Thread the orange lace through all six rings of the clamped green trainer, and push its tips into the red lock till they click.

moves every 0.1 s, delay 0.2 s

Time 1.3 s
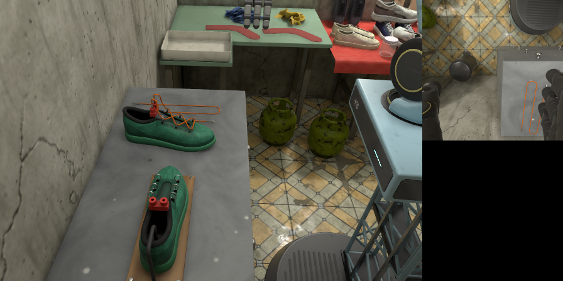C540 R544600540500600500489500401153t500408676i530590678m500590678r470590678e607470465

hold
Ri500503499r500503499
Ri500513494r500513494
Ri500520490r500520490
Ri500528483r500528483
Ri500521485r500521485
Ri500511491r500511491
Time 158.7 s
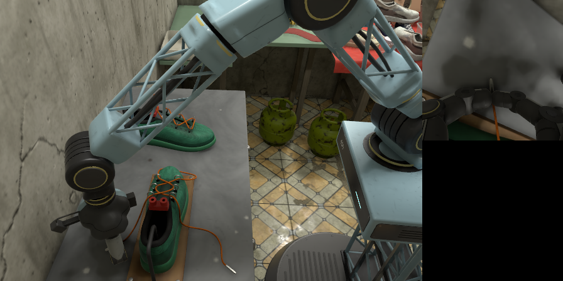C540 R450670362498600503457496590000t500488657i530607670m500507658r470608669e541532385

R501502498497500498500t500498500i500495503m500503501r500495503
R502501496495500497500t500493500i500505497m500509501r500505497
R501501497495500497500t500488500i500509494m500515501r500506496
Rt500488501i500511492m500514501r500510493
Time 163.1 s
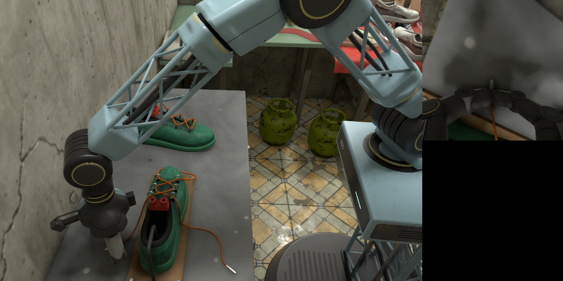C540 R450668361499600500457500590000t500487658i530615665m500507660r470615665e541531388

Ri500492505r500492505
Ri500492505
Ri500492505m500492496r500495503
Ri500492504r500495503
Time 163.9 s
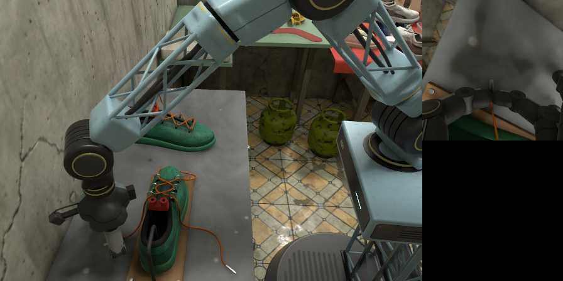C540 R450665362498600499456500590000t500487658i530597675m500507660r470602674e543529389

R505449504500496512500i500509495m500484490r500505497
R506452505499496516500i500506496m500483489r500504497
R507453505498496519500t500511493
R508455505496495520500i500502499m500482488
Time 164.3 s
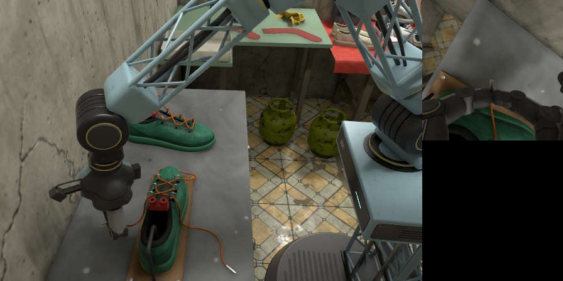C540 R452645363481598498452492587000t500488658i530606670m500507660r470607670e559516392

R509458505495495522500
R510460506495494524500t500512492m500480487
R512460505495492526500
R512467505501485525500t500513492i500498501m500479486r500499501
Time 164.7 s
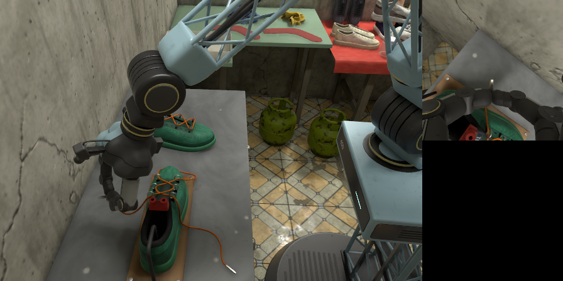C540 R455626365450586489449481584000t500488658i530609669m500507660r470608669e582503400

R511476505510477523500t500514491m500478485
R508483504517473521500
R508486503520473521500t500515490i500499501m500477483r500498501
R509490502521473522500
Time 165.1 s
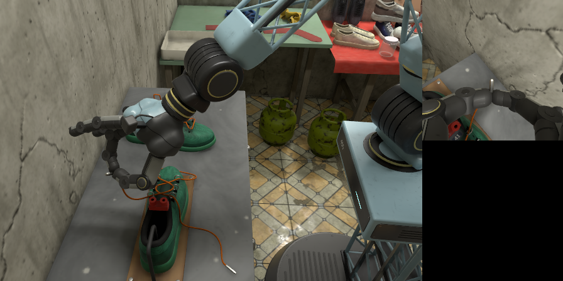C540 R459613367428566478437452561000t500488658i530607670m500507661r470607670e596497408

R509492502522474522500t500516489i500498501m500475482r500498501
R508494504522476522500
R508495504521478522500t500517489i500498501m500474481r500498501
R508498502521481522500
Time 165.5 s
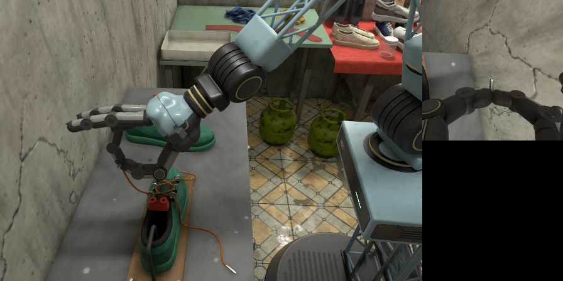C540 R463609368419549467444418514000t500488658i530605671m500507661r470605671e601496409

R508500502522483522500t500518488i500498501m500473479r500498501
R507501502523484522500
R507503503524484523500t500519487i500498501m500471478r500498501e486504492
R507505502524485525500e482505490
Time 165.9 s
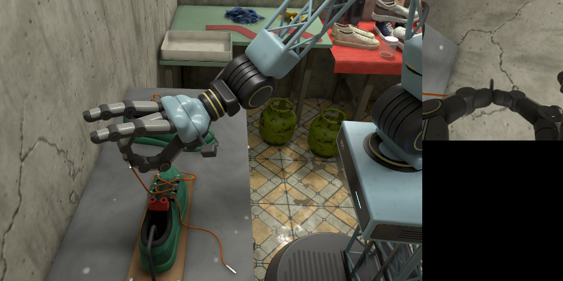C540 R466608369416534459476407472000t500488659i530603672m500507661r470604672e599496409

R507507501525487525500t500520486i500498501m500470476r500498502e478507491
R506508502525489526500
R506509501526490526500t500520485i500498501m500469475r500497501
R506511500526491526500t500521485i500498501m500468474r500498501
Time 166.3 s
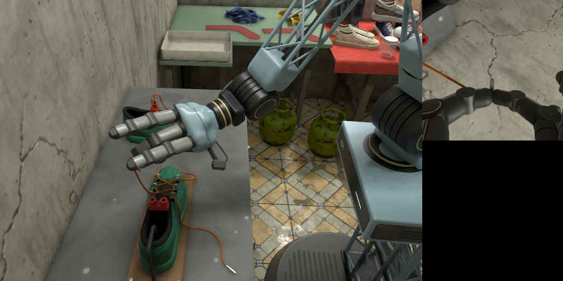C540 R469610369415519451519424438000t500488659i530601673m500507661r470602673e590499405

R506512500526493527500t500521484i500498501m500467473r500498501
R505514501526494528500
R504518500524495526500t500522483i500498501m500466471r500498501
R504523500520496523500
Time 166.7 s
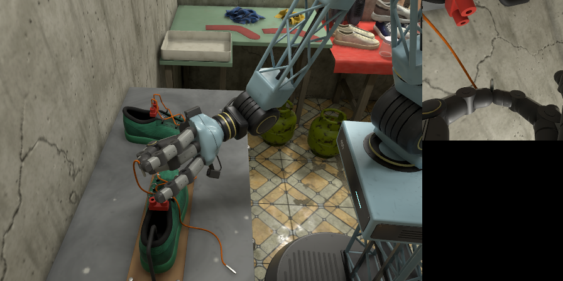C540 R472615369416506446550468419000t500488659i530600674m500507661r470600674e576505398

R504526499513497516500t500523482i500497501m500465470r500498501
R503526499506498506500
R501519500502499500500i500498501m500464469r500497501
R501509500
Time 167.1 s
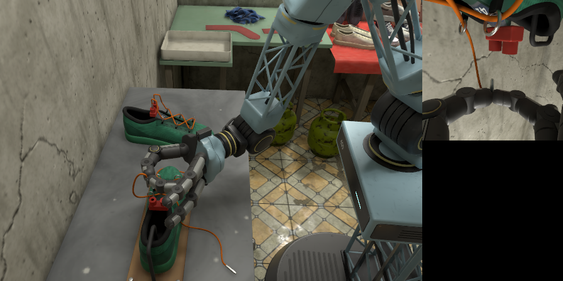C540 R474625369418498442558499418000t500488659i530597675m500507661r470598675e560515391

R500502500500500499500
Rt500524481i500498501m500464468r500499500
hold
hold
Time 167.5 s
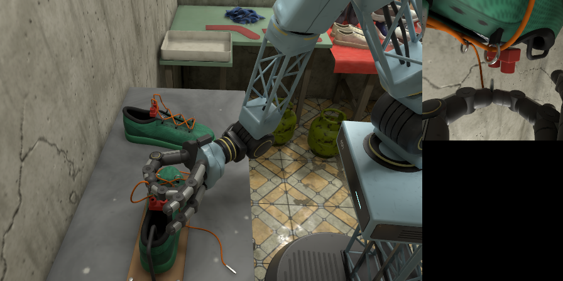C540 R474627369418500442558498418000t500488659i530596676m500507662r470595676e558517391

R502508500
R503516500
R501515500
R500509500
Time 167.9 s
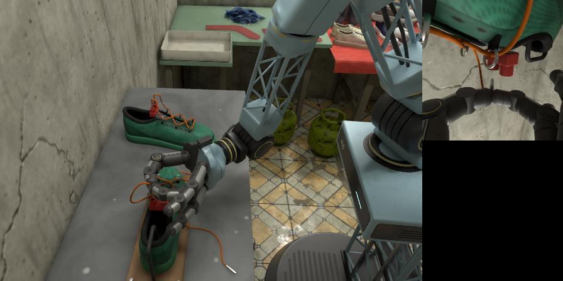C540 R475631369418500442558498418000t500488659i530595676m500507662r470594676e555519390

R501506501
R500506501
R500504500
hold
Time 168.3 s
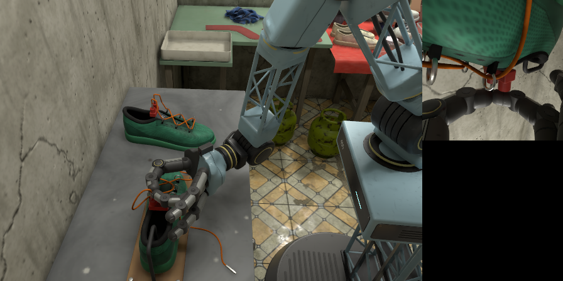C540 R475634369418500442558498418000t500488659i530595676m500507662r470594676e551522389

hold
hold
hold
R500500500
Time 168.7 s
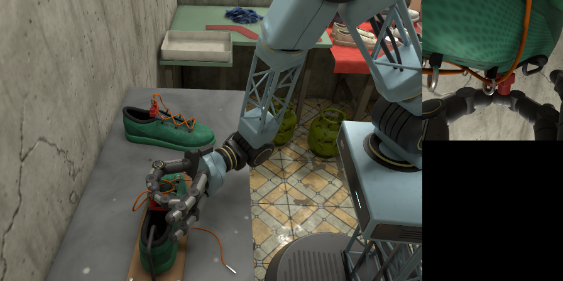C540 R475634369418500442558498418000t500488659i530595676m500507662r470594676e551522389

R500502500
R500505500
R500507500
R500510500
R500511500
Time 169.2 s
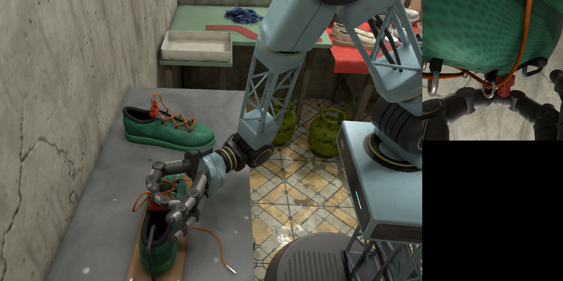C540 R475635369418499442558498418000t500488659i530595676m500507662r470594676e549524388

hold
hold
R500506501t500521484i500503499m500467472r500503499
R500502501t500509492i500514493m500484486r500514493
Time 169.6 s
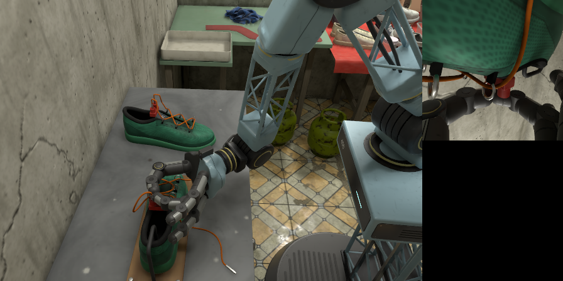C540 R475635369418499442558499418000t500488659i530595676m500507662r470594676e549524388

Rt500494499i500517491m500505496r500518490
Rt500489499i500520487m500514499r500521486
R501501501t500487500i500516489m500515500r500518487
Rt500491500i500513490r500513490
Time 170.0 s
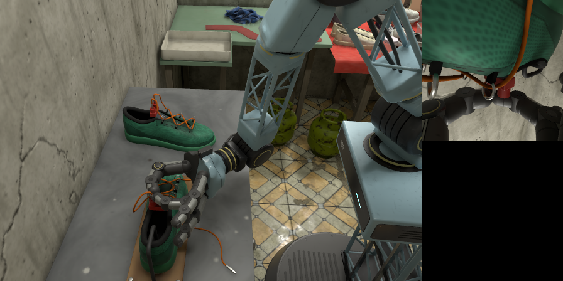C540 R475636369418500442558498418004t500485658i530612667m500511659r470612667e549524388

Rt500496500
Rm500501500
Rm500499500
Rt500501500
R500497500
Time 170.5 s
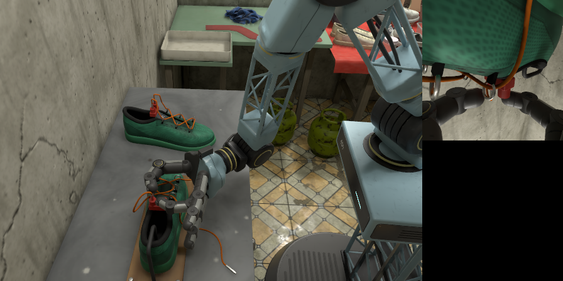C540 R475636369418500442558498418023t500476658i530624657m500522660r470624657e549524388

R500494500m500499500
R501490501
R502487502
R502486503
R502485503
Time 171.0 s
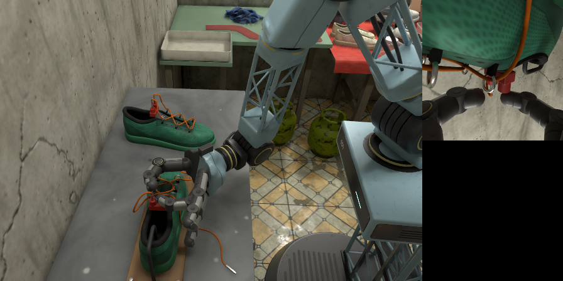C540 R475633369418500442558498418021t500477658i530624657m500521660r470624657e553520390

R502485502
R502487502
R502492502
hold
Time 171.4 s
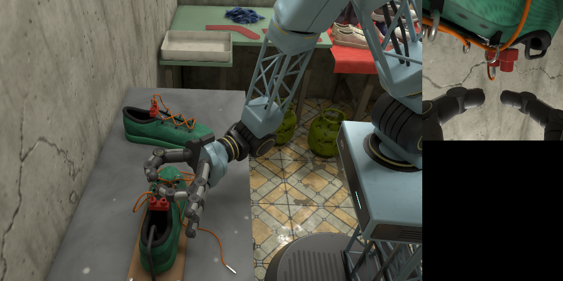C540 R476626370418500442558498418021t500477658i530624657m500521660r470624657e560515392

hold
hold
R499494496500504493500t500498500m500502500
R499490491501507486500t500497500m500503500
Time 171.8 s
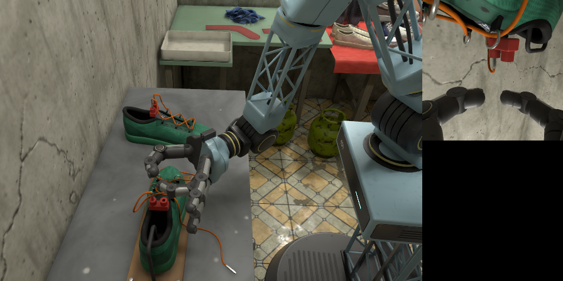C540 R476625370418500442558498418021t500477658i530624657m500521660r470624657e561514393

R505488490501508483500
R507492492501508481500
R507494493501507480500
R510495492502507480500
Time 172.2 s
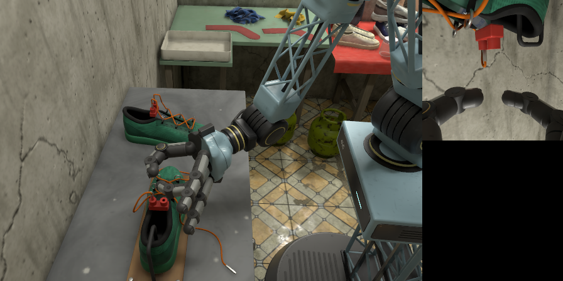C540 R477622367415520452547486413026t500475658i530624657m500524660r470625657e583503397

R511496491502508479500
R513497491501508478500
R514498491502508478500
R515500491502508478500
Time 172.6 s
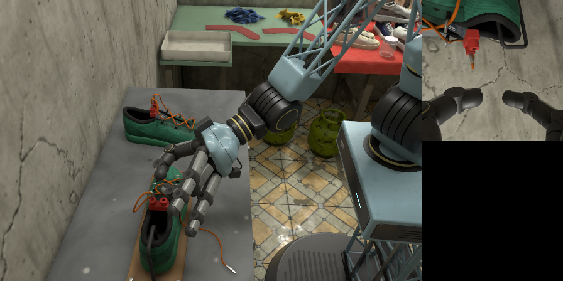C540 R482621363420545461531476408026t500474658i530624657m500524660r470625657e603496405

R515501490502508478500
R514502491503509479500
R513504492504509480500
R515506490505508478500
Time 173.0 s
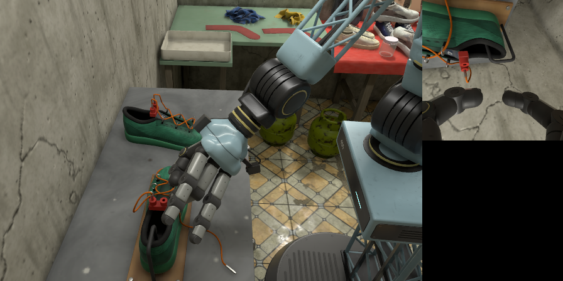C540 R488621360434570473510472405027t500474658i530624657m500524660r470625657e613494409

R517507490506509476500
R518510490506511475500
R518513489506513475500
R521522488503517477500
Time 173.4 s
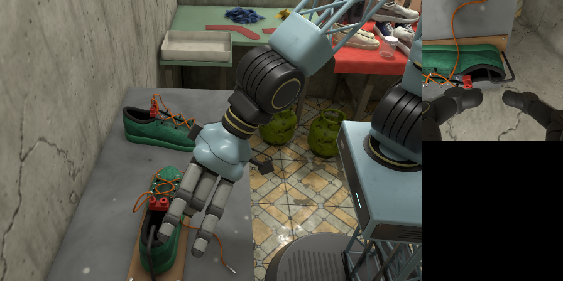C540 R496625356458590487487480403027t500474658i530624657m500524660r470625657e609495405

R528536486497522481500
R530546487494524484500
R525551491496524485500
R516550493499519487500
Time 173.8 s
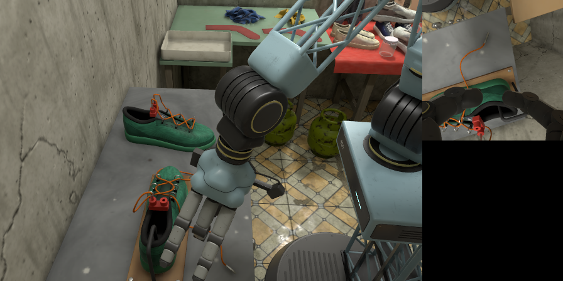C540 R508639350484598493453486413027t500474658i530624657m500524660r470625657e599498396

R510546495502511490500
R506538498504505493500
R503530500503501496500
R501519500502499498500
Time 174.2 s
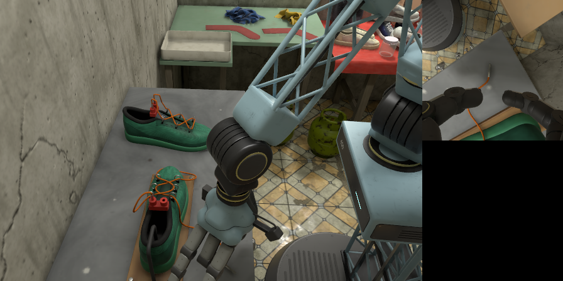C540 R514659348498600498435497424027t500474658i530624657m500524660r470625657e585505384

R500508500501499499500
hold
hold
hold
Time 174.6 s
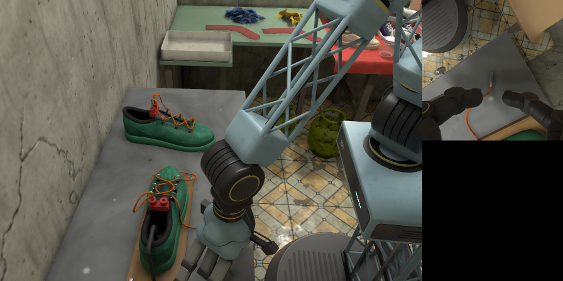C540 R514664348500600500436500423027t500474658i530624657m500524660r470625657e581507381

R502509501500502500500
R504518502500503500500
R502517501500502500500
R500509500
R500505501
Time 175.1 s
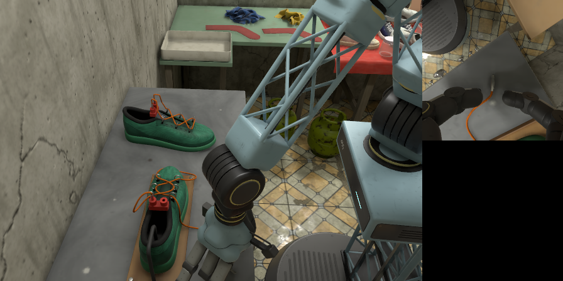C540 R515669348501600500434500425027t500474658i530624657m500524660r470625657e578509379

R500504501
hold
hold
R500501500t500504501m500497501
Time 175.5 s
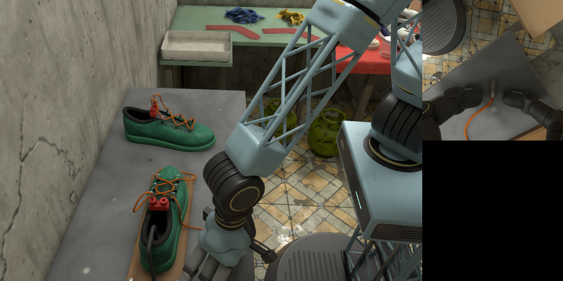C540 R514671348500600500434500425026t500474657i530624657m500524659r470625657e577509379

Rt500506501m500496501
Rm500496501
Rm500495500
Rt500503500m500495500
Rm500495500
R500501500t500503500m500496500
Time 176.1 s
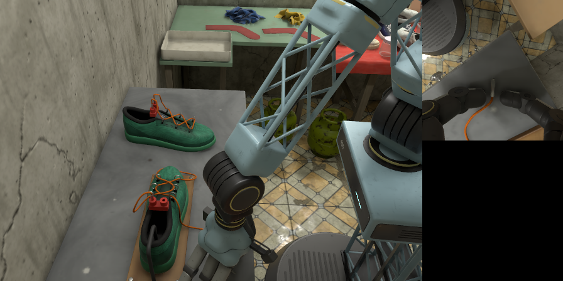C540 R514671348500600500434500425016t500480658i530624657m500519660r470625657e577509379

Rt500503500m500496500
Rt500503500m500496500
Rt500504500m500496500
Rm500496501
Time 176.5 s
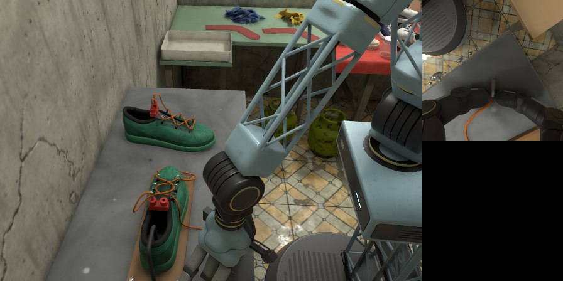C540 R514671348500600500434500425007t500483657i530624657m500513659r470625657e577509379

Rt500504501m500496501
Rt500504500m500496500
Rt500504500m500497500
Rt500499500m500499500
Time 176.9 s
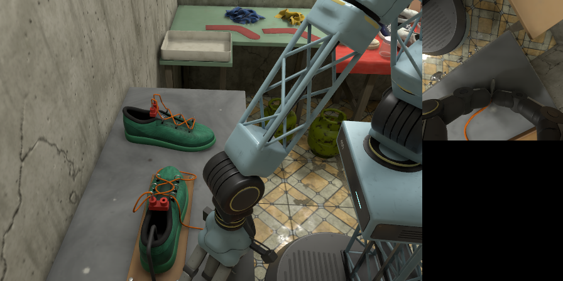C540 R514671348500600500434500425000t500487658i530624657m500508660r470625657e577509379

R500499501t500500499i500499500m500497498r500499501
R500490501500498502500t500501498i500497503m500495497r500494505
R500480501499497504500i500495505r500493506
R501484501499498503500t500503499i500492506r500492506
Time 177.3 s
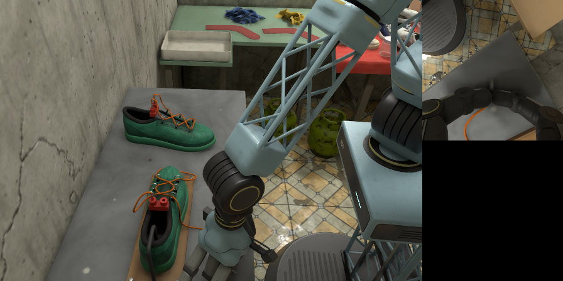C540 R514669348499600500435499424000t500487657i530623659m500508660r470623658e578509380

R501494500500499501500t500504498i500492506m500494497r500492506
Ri500493505r500492506
Ri500498502m500493496r500492505
Rt500505498i500499500r500492505
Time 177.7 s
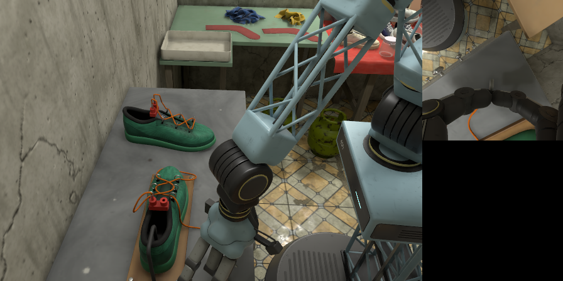C540 R514665348497600499436497423000t500487657i530609669m500508660r470613666e582506382

Rr500492505
R499489500500496502500t500506497i500502499m500490495r500494504
R498469502499490507500t500507496i500499500m500489494r500500501
R496451503499484511500i500501499m500488493r500505497
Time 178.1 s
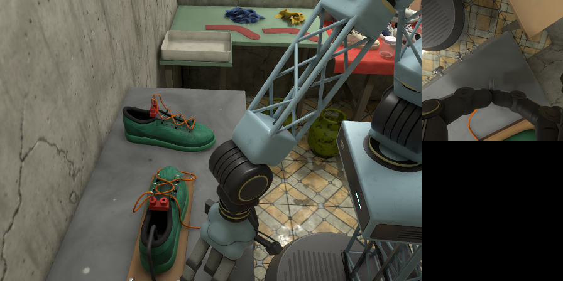C540 R514663348495600499438496422000t500487658i530609669m500508660r470604672e583505383

R492443504501480513500t500508496i500502498r500506496
R487442506503477514500t500508495i500503498m500487492
R482443508505475515500t500509495m500486492r500503498
R475446511509473515500m500485491
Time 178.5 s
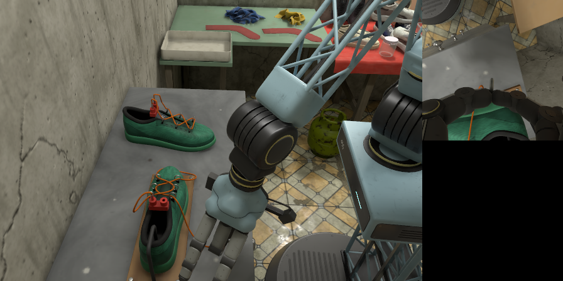C540 R510640350478597496465488407000t500487658i530610668m500508660r470609669e601497397

R468452513513471515500
R469464513510474517500t500511493i500499500m500484489
R479479511500481520500
R487490510492486520500t500512493i500499501m500482488r500499501
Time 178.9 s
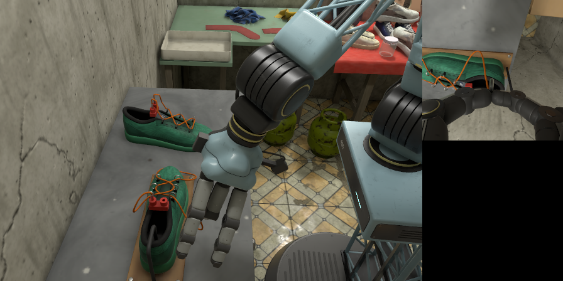C540 R497619355457590495508499400000t500487658i530610668m500507660r470611668e612494406

R491496508491489517500
R491499506493491514500i500498501m500481487r500498501
R491498506494491514500t500513492i500498501m500480486
R490499508493490515500
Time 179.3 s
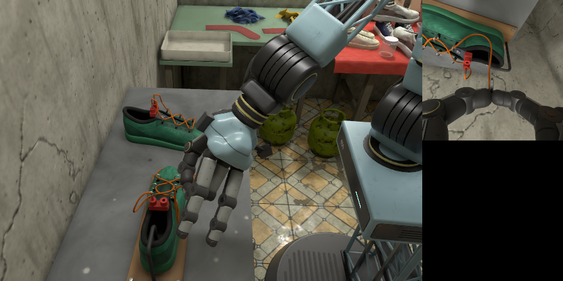C540 R492616358438575477527493404000t500487658i530609669m500508661r470610669e618493412

R489500509493489516500t500514491i500499501m500478485r500498501
R487502509493489517500
R488503509493490517500t500515491i500498501m500477484r500498501
R489505508493490517500
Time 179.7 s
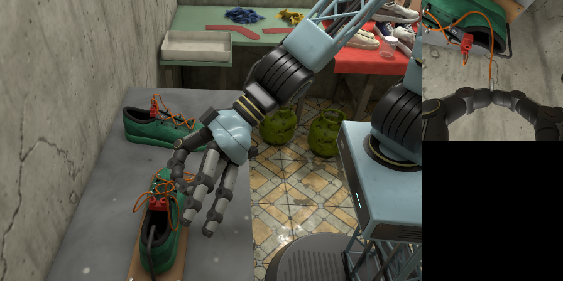C540 R487615361428556460544492411000t500488658i530608670m500508661r470607670e615494412

R489506509494490516500t500516489i500498501m500475482r500498501e459508480
R490508508494490515500e453511478
R492510506493491515500t500517489i500498501m500474481r500498501e446516479
R492511508493491515500t500517488i500498501m500473480r500498501
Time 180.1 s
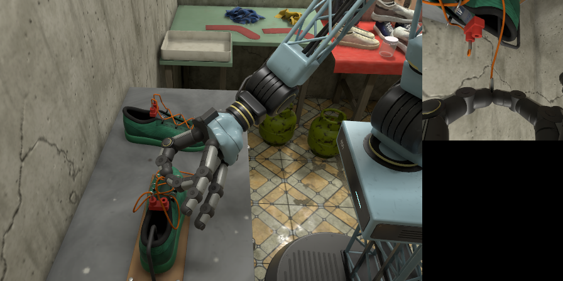C540 R483617364425534444559497419000t500488659i530606671m500508661r470605671e599497404

R493512508493491514500
R495513507492492513500t500518487i500498501m500472478r500498501
R496514506490493512500e436531500
R496514505490493510500t500519486i500498501m500470477r500498502e438533512
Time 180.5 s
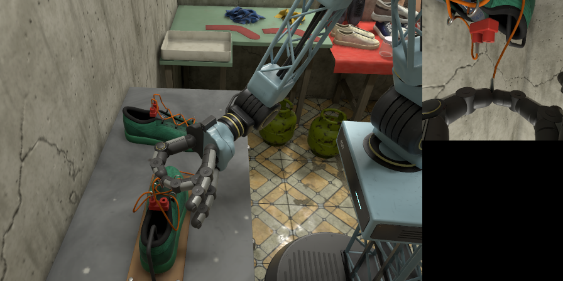C540 R481621366428513432569502428000t500488659i530604672m500508661r470604671e574506398

R499517507493495506500e452527512
R502520506497498500500t500520486i500498501m500469476r500498502
R503515503
Rt500521485i500498502m500468474
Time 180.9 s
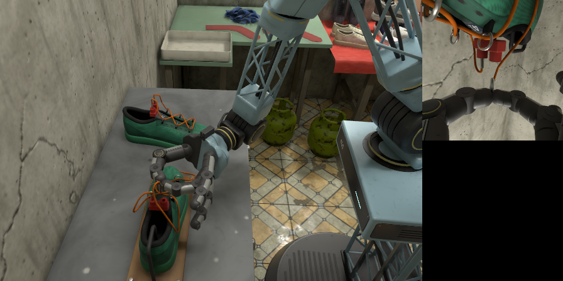C540 R481628369432500426574501432000t500488659i530602672m500508661r470602673e555517402

hold
Rt500522483i500497501m500467472
hold
Ri500498501m500466471
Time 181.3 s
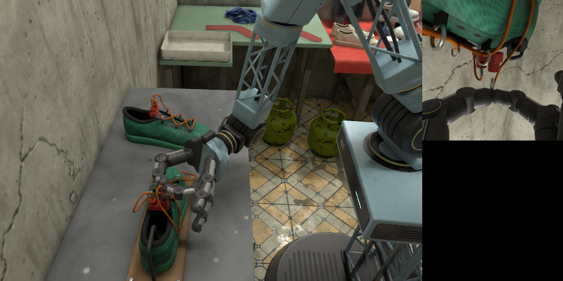C540 R481629369432500426574500432000t500488659i530599674m500508662r470601674e553518402

R500500500
R500504499t500523482i500498501m500465469r500499500
R499507498
R499508499t500524481i500498501m500464468r500498501
R500507500i500499501r500496501
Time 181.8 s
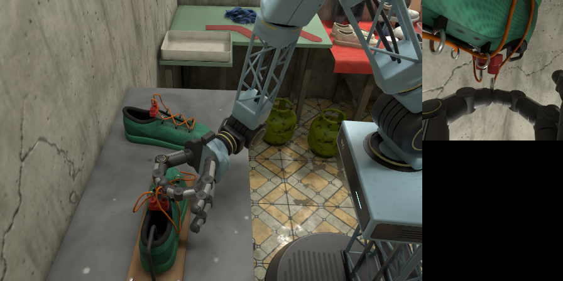C540 R481631368432500426574500432000t500488659i530596675m500508662r470600674e552519401

R500507500
R500507500i500499500r500497501
R500505500
hold
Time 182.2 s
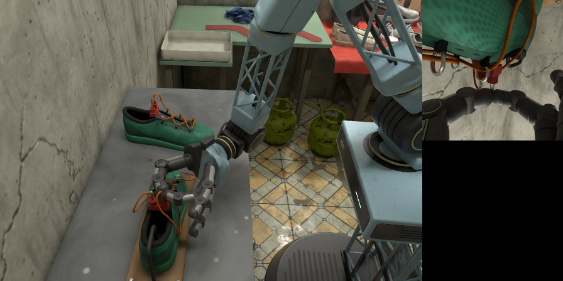C540 R481634368432500426574500432000t500488659i530595676m500508662r470596675e548522401

hold
hold
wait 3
R500503500
R500507500
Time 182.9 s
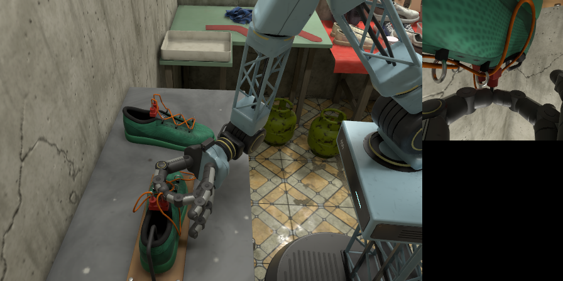C540 R481634368432500426574500432000t500489659i530595676m500508662r470595676e548522401

R500509500
R500511500
R500511500500500499500
hold
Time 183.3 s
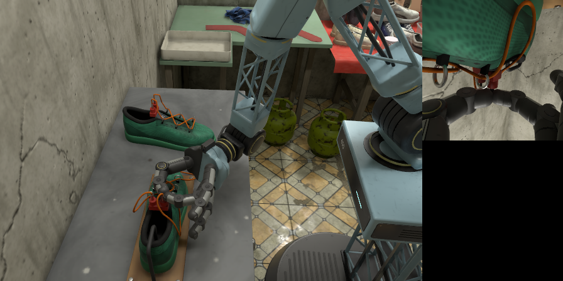C540 R481635368432499426574501432000t500489659i530595676m500508662r470595676e546523401

hold
R500506500t500521484i500502499m500467472r500502499
R500502500t500508492i500513493m500483486r500513493
Rt500493499i500521488m500505496r500520488
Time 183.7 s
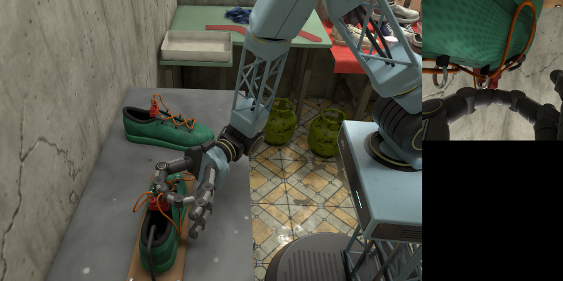C540 R481635368432499426574500432000t500489659i530595676m500508662r470596676e546523401

R500502500t500488499i500523486m500513498r500522486
Rt500487500i500518487m500516500r500518487
Rt500491500m500512501r500510492
R500499500t500497500m500504501r500505496
